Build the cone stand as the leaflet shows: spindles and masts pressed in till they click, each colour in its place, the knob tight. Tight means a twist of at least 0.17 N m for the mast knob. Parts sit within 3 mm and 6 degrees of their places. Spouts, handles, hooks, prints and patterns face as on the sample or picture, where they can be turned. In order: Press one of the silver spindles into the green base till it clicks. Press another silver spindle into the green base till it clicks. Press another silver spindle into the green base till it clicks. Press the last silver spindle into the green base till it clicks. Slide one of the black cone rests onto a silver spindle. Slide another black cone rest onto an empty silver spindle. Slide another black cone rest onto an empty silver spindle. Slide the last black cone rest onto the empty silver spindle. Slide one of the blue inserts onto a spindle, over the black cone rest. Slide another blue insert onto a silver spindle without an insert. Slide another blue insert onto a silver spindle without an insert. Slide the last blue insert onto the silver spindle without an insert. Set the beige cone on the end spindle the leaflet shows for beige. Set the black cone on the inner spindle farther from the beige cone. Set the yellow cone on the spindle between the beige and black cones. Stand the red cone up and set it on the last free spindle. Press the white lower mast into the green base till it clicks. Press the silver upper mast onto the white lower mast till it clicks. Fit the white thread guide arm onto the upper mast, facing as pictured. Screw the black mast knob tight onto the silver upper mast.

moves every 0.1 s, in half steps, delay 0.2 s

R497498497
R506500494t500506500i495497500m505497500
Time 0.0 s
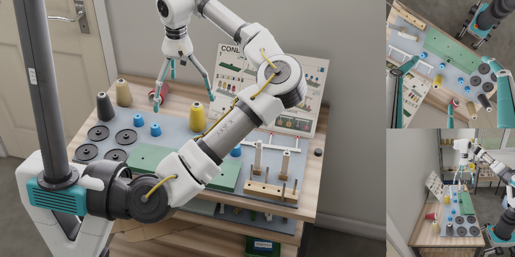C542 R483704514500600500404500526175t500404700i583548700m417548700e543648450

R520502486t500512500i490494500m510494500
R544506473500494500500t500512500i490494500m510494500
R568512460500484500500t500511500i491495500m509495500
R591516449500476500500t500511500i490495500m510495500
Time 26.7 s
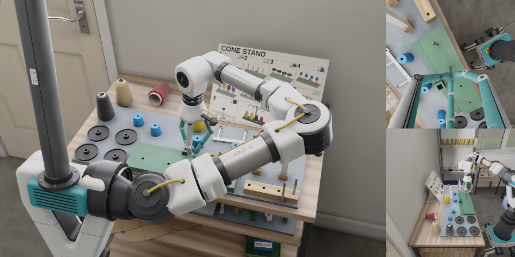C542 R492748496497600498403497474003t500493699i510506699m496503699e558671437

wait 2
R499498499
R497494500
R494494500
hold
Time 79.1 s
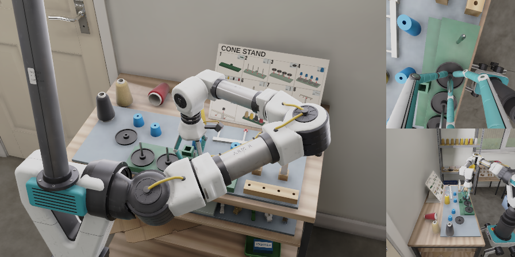C542 R492763495502600500443501418018t500485700i512508700m485508699e558675440

R499486499t500498499i502501499m498501499
R499472499t500497500i502501500m498501500
R497446500t500492500i509505500m492504500
R497418500t500491500i510505500m492505500
R492394503m495503500
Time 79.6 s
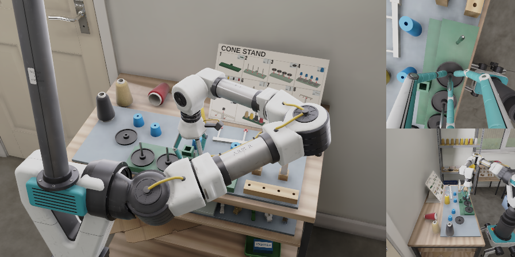C542 R492759495502600500443501418026t500480699i515509700m482510699e558674439

R483380508e487456499
R459394524e473450530
R431430547e455450568
R407470565e442460598
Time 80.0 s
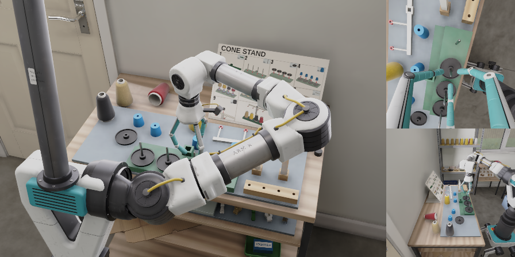C542 R490743496502600500443501418040t500474699i523513700m477513699e556667439

R392504576e432472613
R388522578e426486616
R387532579501500501500e422494612
R388534578e418502607
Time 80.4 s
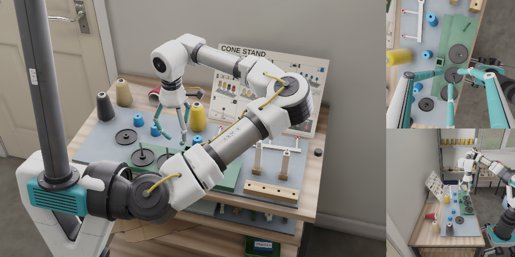C542 R475740507503600499443501418040t500474699i523513700m477513699e545661457

R388536578503500503500e416508598
R390536576e414512592
R390536576
R390538576501500501500
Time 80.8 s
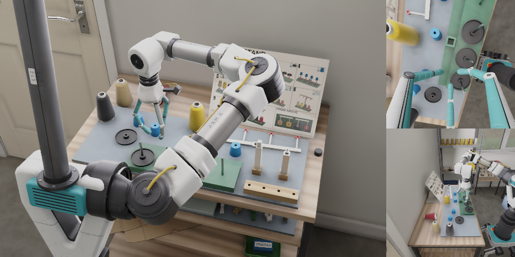C542 R458746520502600499443500418040t500474699i523513700m477513699e531661474

R390542576
R395548573
R405556566503500503500
R425558549
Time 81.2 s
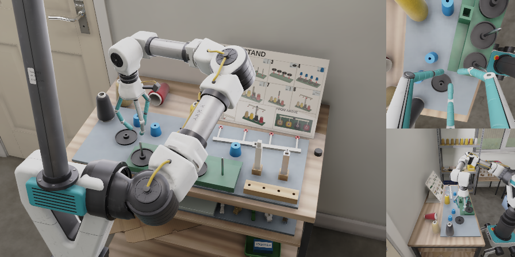C542 R440753533501600499443500418040t500474699i523513700m477513699e514665488

R452556531
R475540517
R489524506
hold
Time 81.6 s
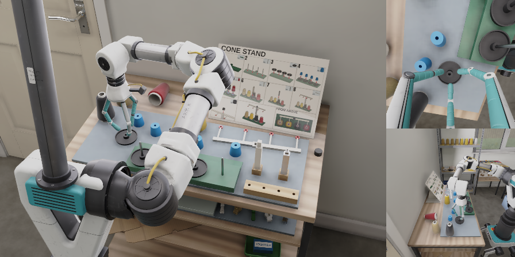C542 R431762539500600500443500418040t500474699i523513700m477513699e505671494

hold
hold
hold
R497508497t500504501i495497500m503498501
R497518497
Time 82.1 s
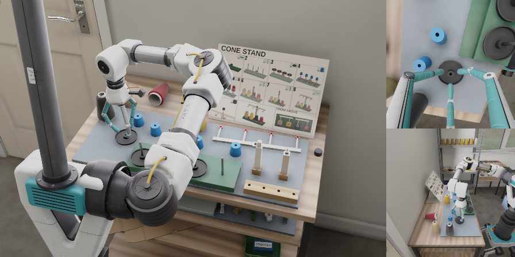C542 R430763540500600500443500418040t500474699i523513700m477513699e505672495

R497528497t500505500m504498500
R497528500t500506500i495497500m505497500
R497520500t500506500m505497500
Rt500506500i495497500m504498500
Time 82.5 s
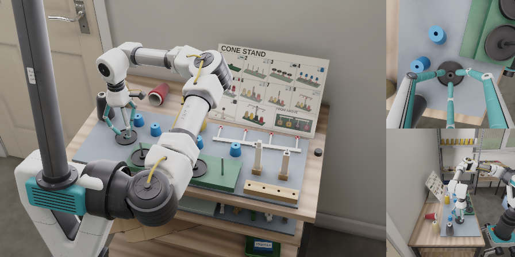C542 R430767540500600500443500418028t500480700i517510700m481510700e505674495

Rt500506500i495497500m505498500
Rt500506500i495497500m505497500
Rt500501500i500500499
Rt500504498i495497498m504498498
